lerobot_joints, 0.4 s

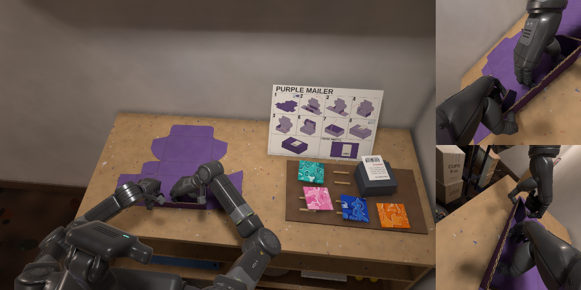R joints 55 21 -50 81 77 -78 -47, 494 -35 17, 1 0 -100, 1 100 0, 62, tips 16 9 124, 21 88 125, 4 85 125, -13 86 122, -28 88 109. L joints 44 24 -48 114 22 -94 47, 475 79 49, 0 0 -100, -99 13 0, 22, tips 16 -19 107, 17 -68 107, 6 -44 73, -10 -40 65, -21 -39 59. Torso joints 275. Base. Camera -199 -300 1241, 62 11 -77, 12 -99 -5
{"right_j1.pos": 54.9, "right_j2.pos": 21.1, "right_j3.pos": -49.9, "right_j4.pos": 81.0, "right_j5.pos": 77.1, "right_j6.pos": -78.3, "right_j7.pos": -47.4, "right_grip.pos": 65, "right_thumb_x.pos": 15.8, "right_thumb_y.pos": 8.8, "right_thumb_z.pos": 124.2, "right_index_x.pos": 21.3, "right_index_y.pos": 87.9, "right_index_z.pos": 125.1, "right_middle_x.pos": 4.0, "right_middle_y.pos": 84.7, "right_middle_z.pos": 124.6, "right_ring_x.pos": -12.5, "right_ring_y.pos": 86.1, "right_ring_z.pos": 121.8, "right_little_x.pos": -27.8, "right_little_y.pos": 88.1, "right_little_z.pos": 108.9, "left_j1.pos": 44.2, "left_j2.pos": 24.0, "left_j3.pos": -48.0, "left_j4.pos": 113.8, "left_j5.pos": 21.9, "left_j6.pos": -94.2, "left_j7.pos": 46.6, "left_grip.pos": 23, "left_thumb_x.pos": 15.9, "left_thumb_y.pos": -19.1, "left_thumb_z.pos": 106.5, "left_index_x.pos": 17.2, "left_index_y.pos": -67.8, "left_index_z.pos": 107.2, "left_middle_x.pos": 6.3, "left_middle_y.pos": -44.0, "left_middle_z.pos": 73.3, "left_ring_x.pos": -10.0, "left_ring_y.pos": -40.1, "left_ring_z.pos": 65.0, "left_little_x.pos": -21.5, "left_little_y.pos": -39.3, "left_little_z.pos": 58.7, "t1.pos": 274.6, "forward.pos": 0.0, "left.pos": 0.0, "turn_left.pos": 0.0}

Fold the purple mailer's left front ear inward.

{"right_j1.pos": 54.2, "right_j2.pos": 21.1, "right_j3.pos": -50.7, "right_j4.pos": 79.9, "right_j5.pos": 76.1, "right_j6.pos": -78.0, "right_j7.pos": -48.0, "right_grip.pos": 62, "right_thumb_x.pos": 14.9, "right_thumb_y.pos": 10.0, "right_thumb_z.pos": 124.3, "right_index_x.pos": 21.3, "right_index_y.pos": 84.3, "right_index_z.pos": 125.8, "right_middle_x.pos": 3.9, "right_middle_y.pos": 84.9, "right_middle_z.pos": 125.6, "right_ring_x.pos": -12.6, "right_ring_y.pos": 86.0, "right_ring_z.pos": 121.7, "right_little_x.pos": -27.8, "right_little_y.pos": 88.1, "right_little_z.pos": 108.9, "left_j1.pos": 44.3, "left_j2.pos": 22.3, "left_j3.pos": -48.7, "left_j4.pos": 113.7, "left_j5.pos": 19.8, "left_j6.pos": -96.4, "left_j7.pos": 49.1, "left_grip.pos": 15, "left_thumb_x.pos": 16.3, "left_thumb_y.pos": -24.5, "left_thumb_z.pos": 105.4, "left_index_x.pos": 17.5, "left_index_y.pos": -63.8, "left_index_z.pos": 105.9, "left_middle_x.pos": 6.3, "left_middle_y.pos": -44.0, "left_middle_z.pos": 69.0, "left_ring_x.pos": -10.0, "left_ring_y.pos": -40.0, "left_ring_z.pos": 60.7, "left_little_x.pos": -20.1, "left_little_y.pos": -39.3, "left_little_z.pos": 54.8, "t1.pos": 273.9, "forward.pos": 0.0, "left.pos": 0.0, "turn_left.pos": 0.0}
